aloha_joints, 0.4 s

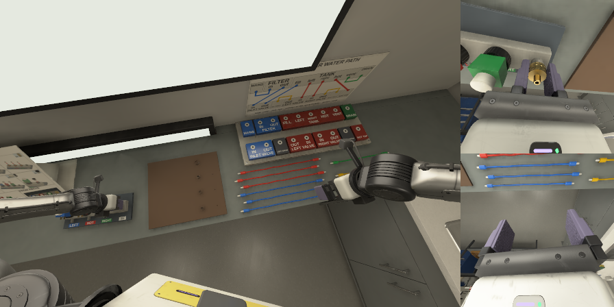R joints -46 139 18 135 84 -37 46, 370 -269 331, 7 5 -100, 52 -85 -1, 94. L joints 51 88 -120 113 43 -32 72, 174 499 73, 0 0 -100, 34 -94 0, 29. Torso joints 613. Base. Head 12 69. Camera 215 12 836, 36 8 -93, 21 -98 0
[0.895, 1.535, -2.091, 1.975, 0.757, -0.561, 1.263, 0.31, -0.799, 2.430, 0.307, 2.357, 1.471, -0.640, 0.795, 1.00, 0.613, 0.000, 0.000, 0.000, 0.211, 1.199]

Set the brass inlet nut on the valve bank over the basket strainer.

[0.882, 1.536, -2.076, 1.974, 0.761, -0.559, 0.449, 0.00, -0.799, 2.430, 0.308, 2.357, 1.471, -0.640, 0.796, 1.00, 0.613, 0.000, 0.000, 0.000, 0.211, 1.199]
